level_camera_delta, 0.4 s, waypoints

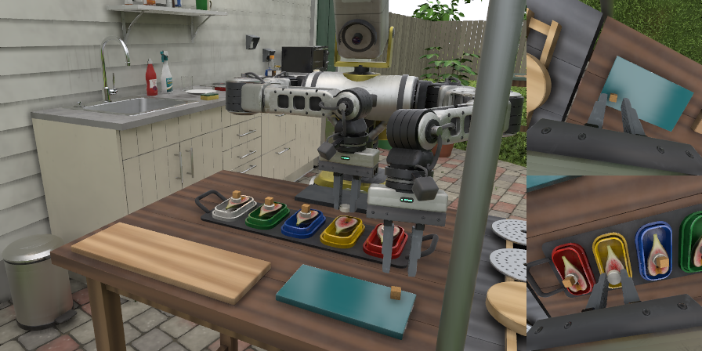R 172 334 822, 0 100 0, -88 0 47, 23. L 210 336 578, -6 98 -20, -95 0 30, 26. Base. Camera 407, 0 31 95, 100 0 0

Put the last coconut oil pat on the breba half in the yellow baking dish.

R500512500500500500497 L499517500500500500500
